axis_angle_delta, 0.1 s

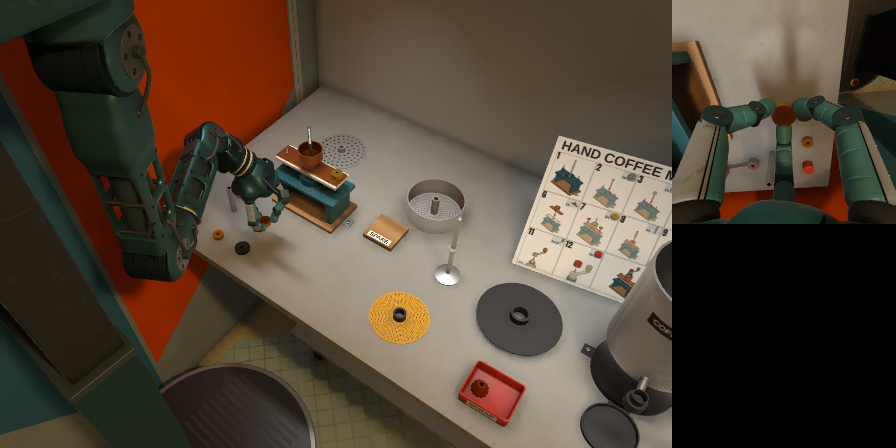R 332 68 859, 0 -10 -99, -86 51 -5, 21, tips 0 -19 152, 17 10 152, -15 9 152. Base. Camera -157 -611 1774, 48 45 -75, 67 -74 -2

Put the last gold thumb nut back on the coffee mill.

position: 3.1 3.3 3.2; rotation: -0.02 0.06 1.00 5.2; gripper: 0.6; thumb: 0.0 1.1 -0.5; index: -1.3 -0.7 -0.7; middle: 1.3 -0.8 -0.7
base: 0.0 0.0 0.0
